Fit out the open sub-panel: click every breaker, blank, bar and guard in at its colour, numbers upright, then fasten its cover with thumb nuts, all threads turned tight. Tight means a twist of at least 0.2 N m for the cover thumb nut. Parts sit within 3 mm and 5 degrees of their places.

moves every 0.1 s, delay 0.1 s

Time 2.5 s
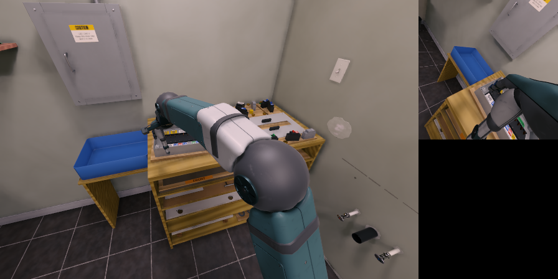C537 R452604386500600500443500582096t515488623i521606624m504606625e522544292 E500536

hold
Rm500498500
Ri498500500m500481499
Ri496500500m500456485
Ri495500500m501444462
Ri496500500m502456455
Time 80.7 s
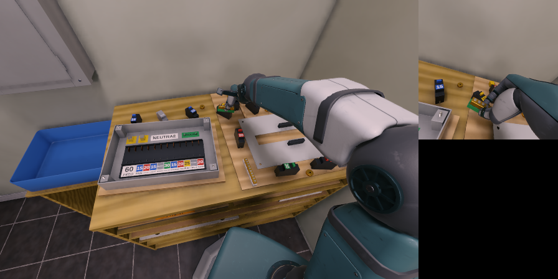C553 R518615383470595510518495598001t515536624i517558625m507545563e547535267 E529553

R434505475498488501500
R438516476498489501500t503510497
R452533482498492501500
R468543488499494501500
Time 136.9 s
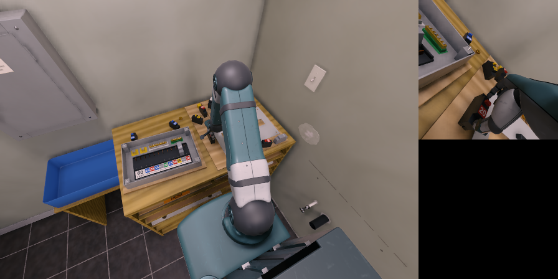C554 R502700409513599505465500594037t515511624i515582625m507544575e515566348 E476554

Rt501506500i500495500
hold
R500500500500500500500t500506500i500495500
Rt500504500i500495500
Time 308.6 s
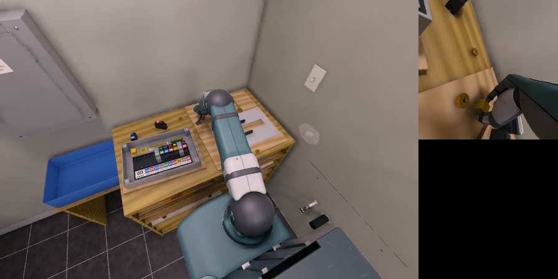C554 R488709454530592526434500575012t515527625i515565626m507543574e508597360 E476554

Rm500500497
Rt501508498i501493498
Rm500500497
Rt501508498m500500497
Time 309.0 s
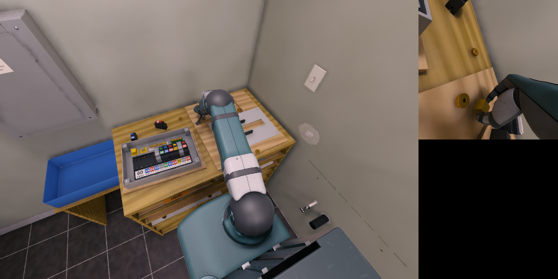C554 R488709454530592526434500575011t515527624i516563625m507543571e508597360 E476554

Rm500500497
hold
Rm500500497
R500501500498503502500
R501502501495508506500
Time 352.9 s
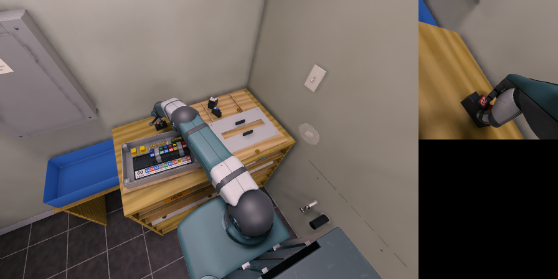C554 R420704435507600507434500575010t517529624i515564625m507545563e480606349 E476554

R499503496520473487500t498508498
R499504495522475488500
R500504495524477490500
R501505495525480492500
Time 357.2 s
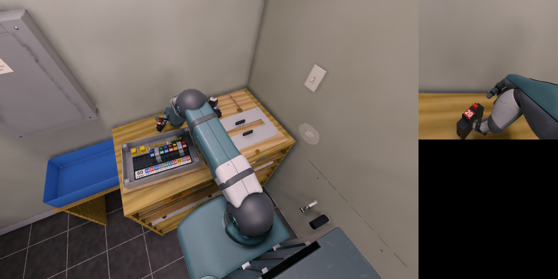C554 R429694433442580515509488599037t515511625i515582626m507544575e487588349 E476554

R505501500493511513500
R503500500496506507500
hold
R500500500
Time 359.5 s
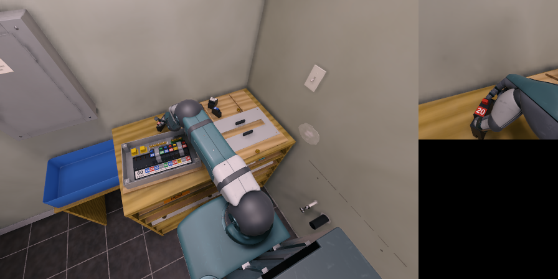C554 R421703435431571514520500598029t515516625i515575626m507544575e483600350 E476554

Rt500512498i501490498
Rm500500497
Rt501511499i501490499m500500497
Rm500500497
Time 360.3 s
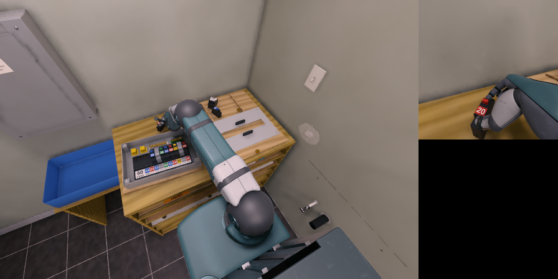C554 R421703435432572514519500598026t515519624i515575626m507544568e483600350 E476554

R497505501498491485500
R495504502497484476500m500500497
R494504502498479472500
R494504500500476473500t496511498
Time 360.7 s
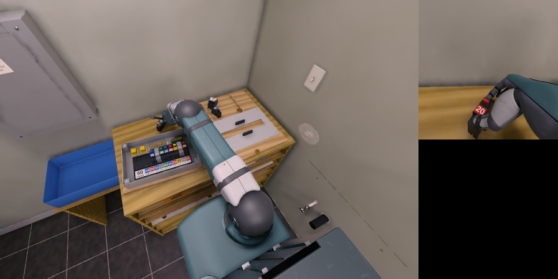C554 R420703436450586503503499600026t519518625i515574625m507544565e483600351 E476554

R496505499501480479500m500501498
R497505498501485486500t496508499i501493499m500501499
R499503498500492493500t499503500i501497500
R499500498t500498500i500501500m500499501
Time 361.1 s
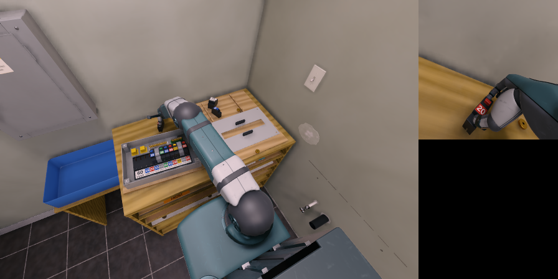C554 R420703436473596495479499598026t519518624i515575625m507545563e482602350 E476554

R500500499500499499500t500496500i500503500
R500500499500500500500
R502500500499505504500
R503500500499510509500
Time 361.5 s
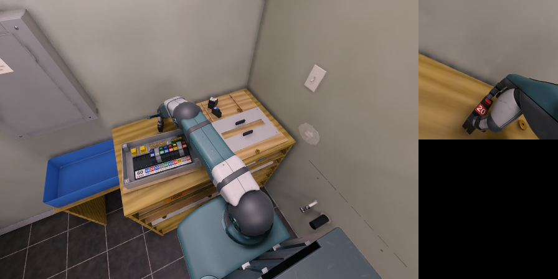C554 R420703435475597494476500597030t519515624i515577625m507544564e482602350 E476554

R503500500499512511500t498500500m500500504
R503500499498511511500t496506500i500495500m499500510
R502499500499507507500
R501500500
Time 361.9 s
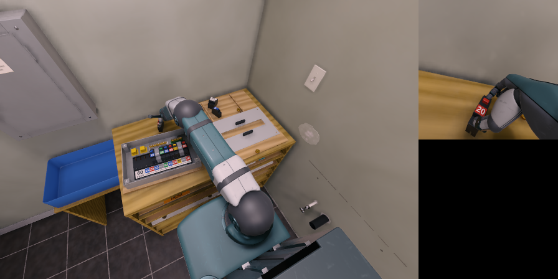C554 R421703435460592497493500600028t516517625i515576625m506543570e483600350 E476554

Rt500502500i501499500
Rt501505499i501494499m501500500
R500500500t501509499i501490499m501500497
R500499500t501510498i501489498
R500493500t501511498i501489498m500500497
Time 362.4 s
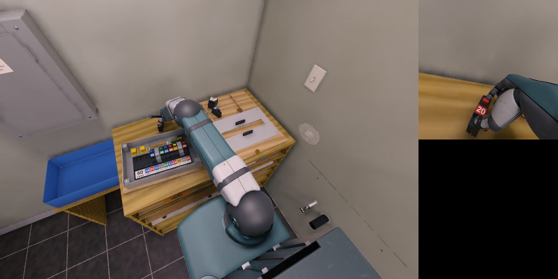C554 R421703435459591498494500600026t516518624i515575625m507544573e483599350 E476554

R500486500i501489498m500500497
R500482500m500500497
R500481500m500500497
R500488500
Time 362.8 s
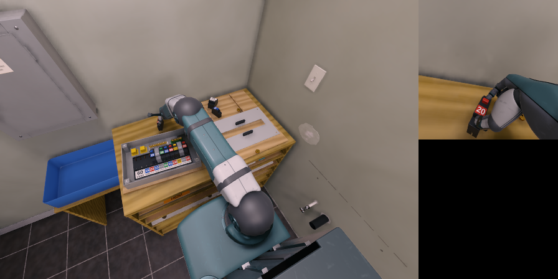C554 R421698435459591498494499600026t516518624i515574625m507544569e483596349 E476554

Rm500500497
R500500500499500500500
hold
Rm500501498
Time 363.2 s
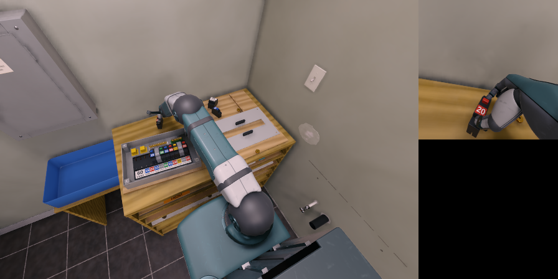C554 R421695435459591498494500600026t516518624i515574625m507544566e484594349 E476554

R500498499
R500491497
R500481492500499500500
R498469477500498500500
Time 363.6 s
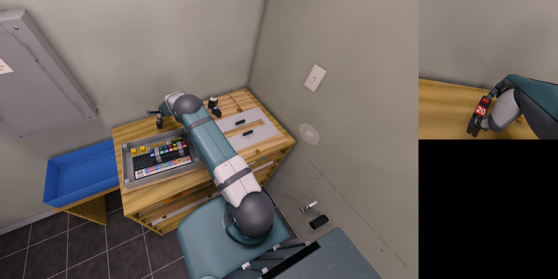C554 R421694434459591497494500600026t516518624i515574625m507545564e484592348 E476554

R497463460500496500500
R496463445500494499500
R495467437500492499500
R495469434500492499500
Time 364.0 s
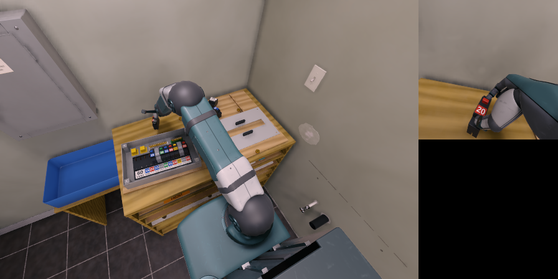C554 R420680420459591496489500599026t516518624i515574625m507545564e485574340 E476554

R494471433500491499500
R493473431500491499500
R493478431499490499500
R493498435499490499500
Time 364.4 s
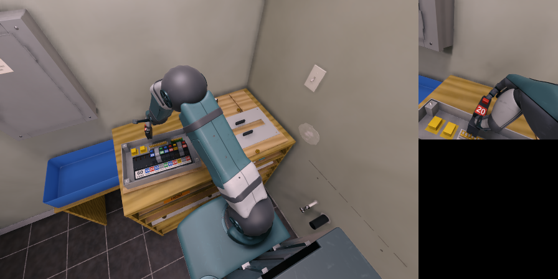C554 R418668392461592492477498597026t516518624i515574625m507545564e487556325 E476554

R494521442500491499500
R495544462500494500500t502511498m500500499
R496554482499497500500
R498546494
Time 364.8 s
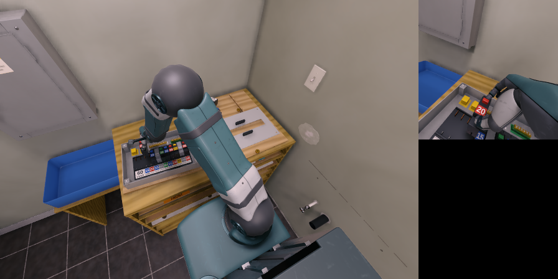C554 R417672371463592488466498594026t516518624i515574625m507545564e484553319 E476554

R499529497
R500513498
hold
hold
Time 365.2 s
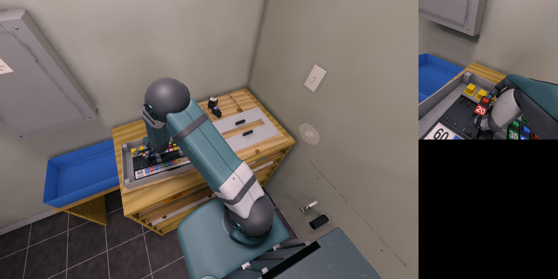C554 R416689368463592487465499594026t517518624i515574625m507545563e477562324 E476554

hold
R503503500502499500500
R505508501503499501500
R504511501
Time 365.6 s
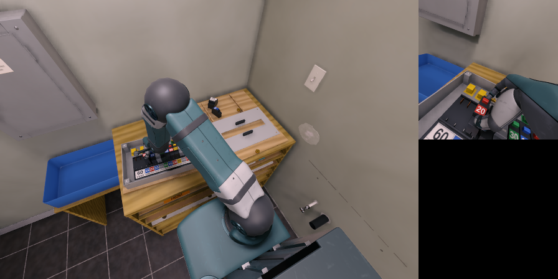C554 R417689368463592487464498593026t517518624i515574625m507545563e477563324 E476554

R501511500
R500507500
hold
hold
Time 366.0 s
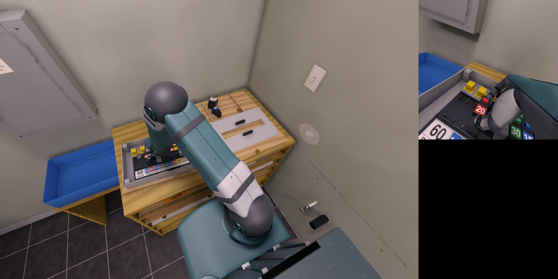C554 R417693368462592489464496593026t517518624i515574625m507545563e476566326 E476554

R501507501
R502512501
R502514501
R502516501t498512499
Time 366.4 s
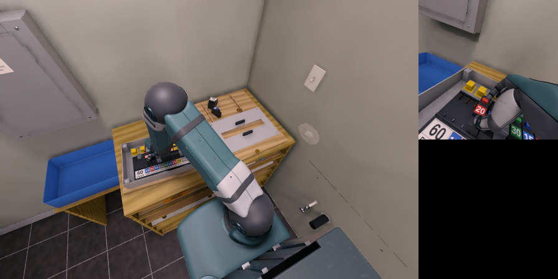C554 R417694369462592489464496593026t518518624i516574625m507545563e475567327 E476554

R501515501
hold
R501508501
R501504502
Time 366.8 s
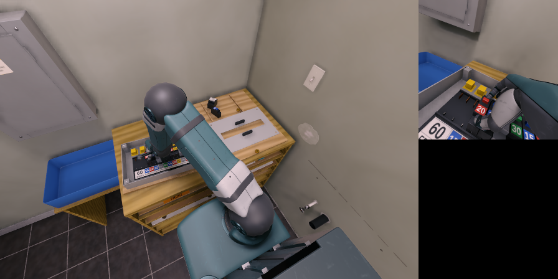C554 R417695369462592489464496593026t518519624i515575625m507545563e474568327 E476554

R501503502
R502502502501500500500
hold
R501502501
hold
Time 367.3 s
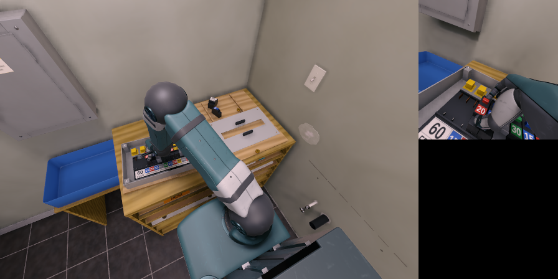C554 R418694369463592489464497593026t517519624i515575625m507545563e475567327 E476554

hold
Rt499505499i500495499
Rt500501500i500500501
Rt500498500i500502500
Rt500496500i500504500
Rt499493500i500506500m500499503
Rt498492500m500499506
Rt497492500i500503500
R501502500t497493500m500500506
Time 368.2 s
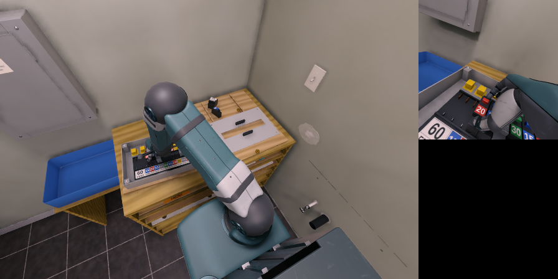C554 R418694369463592489464496593032t518515624i515581626m507544565e475567327 E476554

Rt496494500m499500506
Rt496494500
hold
hold
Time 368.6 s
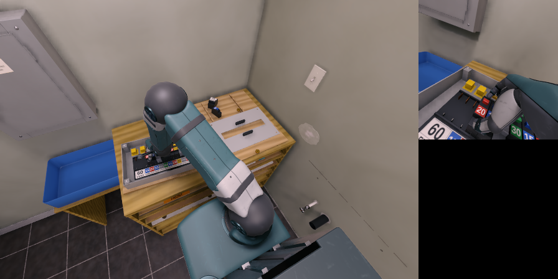C554 R418694369463592489464496593036t516512624i515582625m506543573e475567327 E476554

Rm500500501
Rt501501500i501499500
R501500500t502508500i501494500m501500500
R500493500t502518499i502484499m501500497
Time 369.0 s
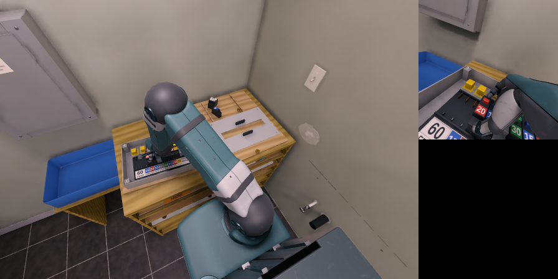C554 R418695369463592489464496593039t514508624i515582625m506543574e475567327 E476554

R500485499t502527496i502475495
R500483495498501501500t500499500i499506500m500500501
R501487491496503501500t500490501i499514501
R500493493t499484502i498520502
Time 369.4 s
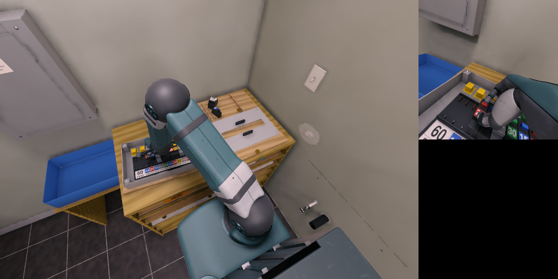C554 R418690367462592488465498594018t516524623i516571624m507543573e477563325 E476554

Ri500507500
Rt500498500i500500499
Rt500509500i500496500
Rt500508499i500495500
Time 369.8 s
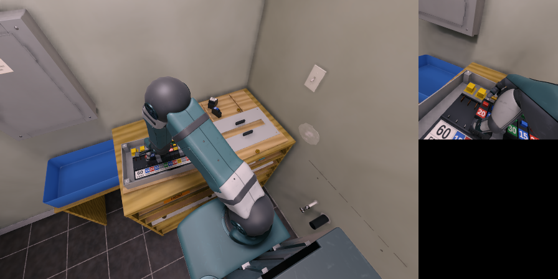C554 R418688366461591487466499594036t515512625i515582625m506544574e478561323 E476554

Rt500506500i500495501
Rt500504500i500495500
Ri500495500
Rt500503500i500494500
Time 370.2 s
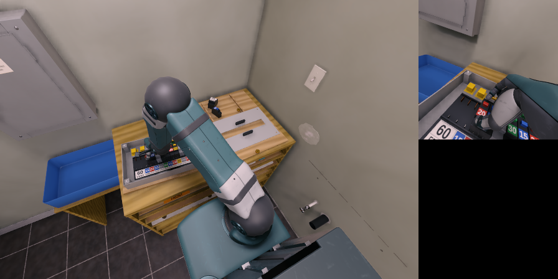C554 R418688366461591487466499594025t515520625i515577625m506544574e478561323 E476554

Rt500504500i500495500
Rt500504500i500495500
Rt500505500i500494500
Rt500505500
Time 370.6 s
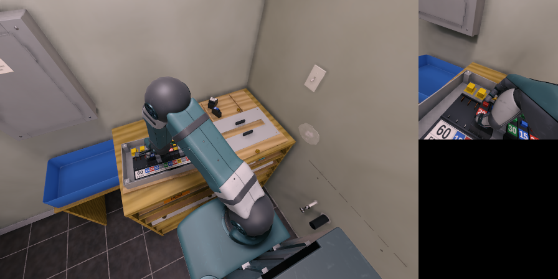C554 R418688366461591487466499594018t515524625i515571625m506544574e478561323 E476554

Rt500505500i500495500
Rt500505500i500494500
Rt500505500i500494500
Rt500505500i501494500
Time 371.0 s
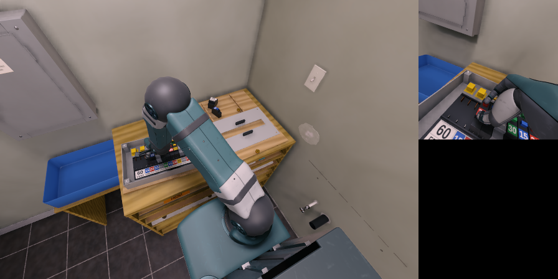C554 R418688366461591487466499594009t515530625i515564626m507544574e478561323 E476554

Rt500505500i501494500
Rt500505500i501494500
Rt499505500i500494500
Rt499505500i500494500
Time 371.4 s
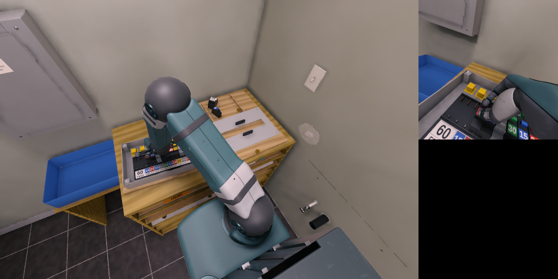C554 R418688366461591487466499594000t516535625i516557626m506544574e478561323 E476554

Rt500505500i501494500
Rt500506499
R501501500t501510497i502489497m500500499
R501505500t502522491i504477490m500500497
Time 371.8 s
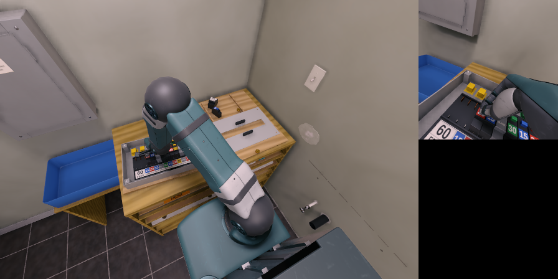C554 R418688366461591487466499594000t515540625i517552626m506544574e478561323 E476554

R500509500t502515494i503483493
R500512500t501507497i501492497m500500497
R500514500t501503499i501497499m500500497
R500516500t501508497i502491497m500500497
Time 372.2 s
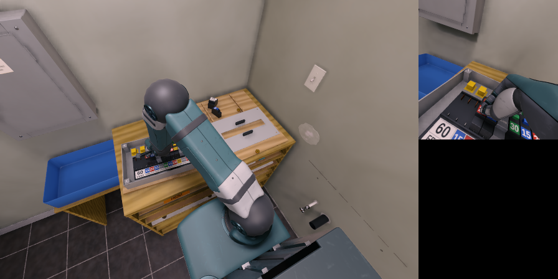C554 R418691367461591487466499594000t515542624i517551626m507544571e476564325 E476554

R499519500499500499500t502521490i505477489m500500497
R499516500t504533481i508464478m500500497
R499511500t504534480i508463476m500500497
R499508500i508464477m500500497
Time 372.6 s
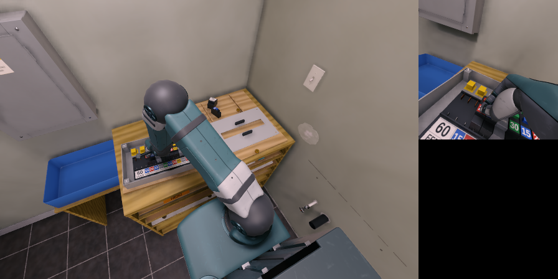C554 R417692367461591487466499594000t516542623i517551625m507544568e475565326 E476554

R499504500m500500497
R499503500
R499502500t505535481i508464477m500501498
hold
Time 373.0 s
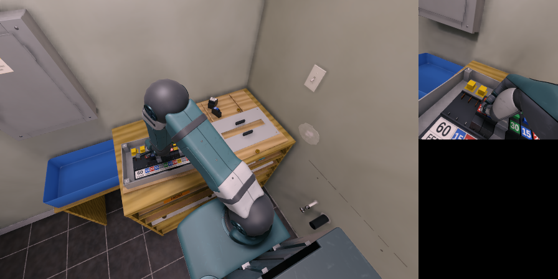C554 R418691366462591486466500594000t515543623i517550625m507544564e476564325 E476554

Rm500501499
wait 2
R502494502t505530484i507468481m500500501
R507487506500502501500t503510494i503488493m500499505
R522484518500508502500t502487501i499513500m500498508
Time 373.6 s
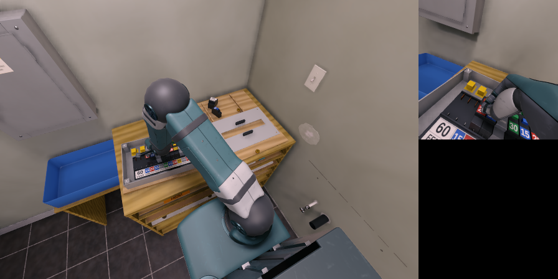C554 R418691366462591486466500594000t513543623i517550625m507545563e477563324 E476554

R539488531500513504500t501477501i497525501m500500506
R550493540500517505500i496521501m500500506
R554498544500518505500m500500505
R556500546500519505500i499503499m500500502
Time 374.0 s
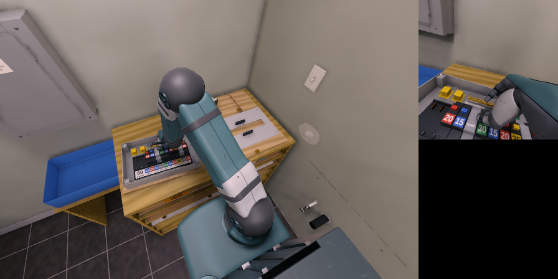C554 R434685380454589495486499599019t515524624i516572626m507544572e485559328 E476554

R558501546500519505500t501499500m500500502
R558501546501519505500
R558501546501519505500
R558502546501518505500
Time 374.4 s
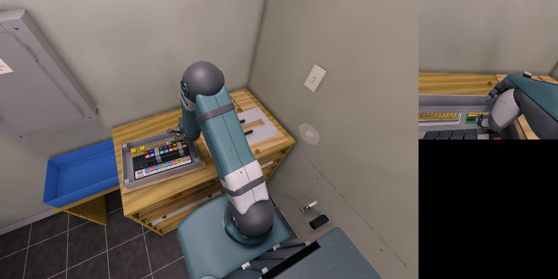C554 R457685399448585508514499599022t515521624i515573625m507544574e496560337 E476554

R558502546502518505500
R558501547502517505500
R558501546502517505500
R559501546503516505500
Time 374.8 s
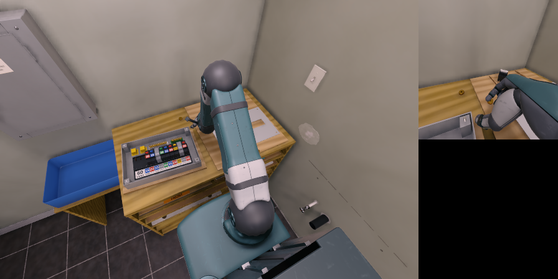C554 R480685419446581523538499592022t515521624i515573625m507544574e508564344 E476554

R559501546503516504500
R558501546503515504500
R557501545503514505500
R555503543503513504500
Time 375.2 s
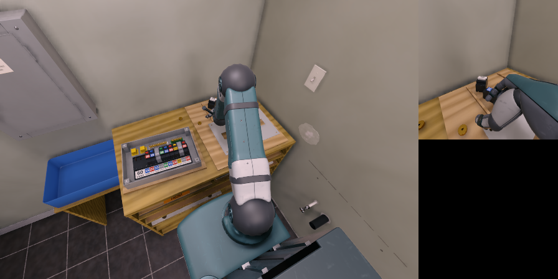C554 R503686439447576538557499582022t515521624i515573625m507544574e519570351 E476554

R551505540503512504500
R539507529502509503500
R525508518502505502500
R512506508
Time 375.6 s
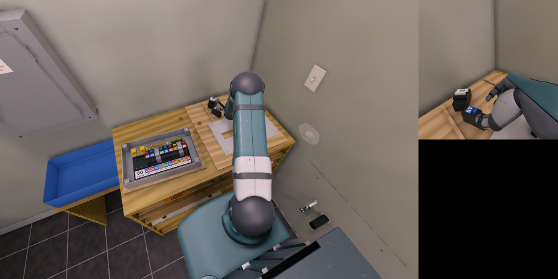C554 R520688453449572548569500572022t515521624i515573625m507544574e528579356 E476554

R505502503501501500500
hold
R501500500
R500501500
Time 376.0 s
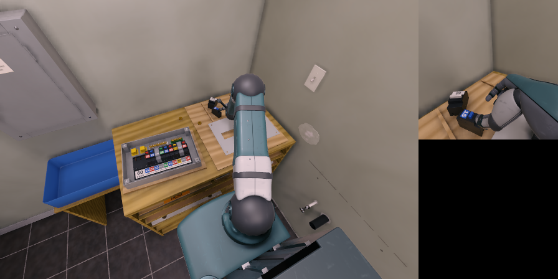C554 R522689455450571549570500572022t515521624i515573625m507544574e529581357 E476554

R496503503500499500500
R491506508
R484511514500497500500
R479515518500497500500
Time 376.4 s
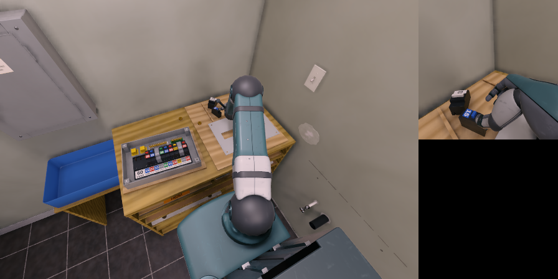C554 R521690456449571549569500572022t515521624i515573625m507544574e528583358 E476554

R483520515500497500500
R490522509
R496519504500499500500
R499513501
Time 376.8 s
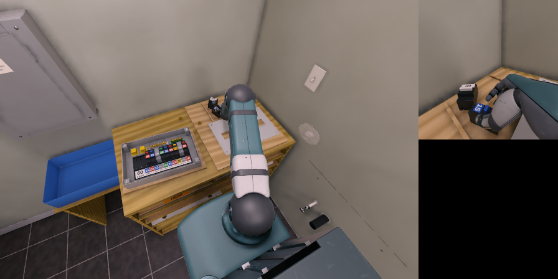C554 R514698462448571547566500575022t515521624i515573625m507544574e525593361 E476554

R500506500
R500501500
hold
Rt500505500i500495500
hold
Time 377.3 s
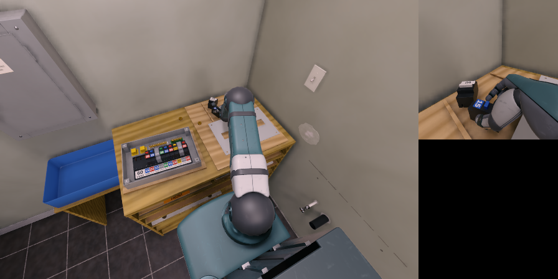C554 R513701462448571546566500575022t515521624i515573625m507544574e525596362 E476554

hold
Rt500503500i500495500
Rt500503500i500495500
Rt500503500i500495500
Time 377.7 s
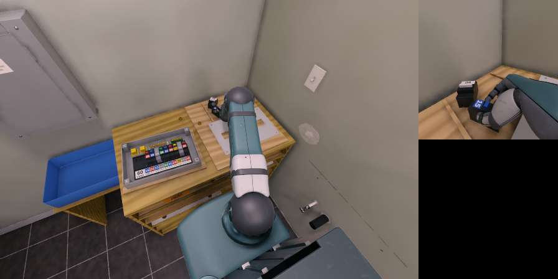C554 R513701462448571546566500575015t515526624i515568625m507544574e525596362 E476554

Rt499504500i500495500
Rt499500500i500499500
Rt500504499i501495499m500500499
Rt501507498i501492497m500500497
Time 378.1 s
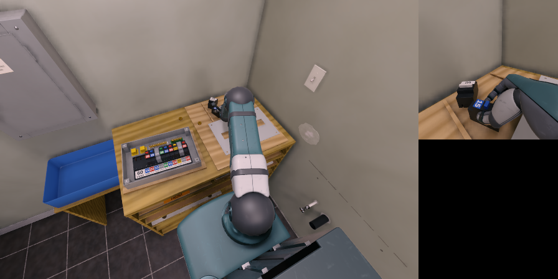C554 R513701462448571547566500575012t515527625i515564626m507544574e525596362 E476554

hold
Rt501508498i501492498m500500497
Rt501509498m500500497
Rm500500497
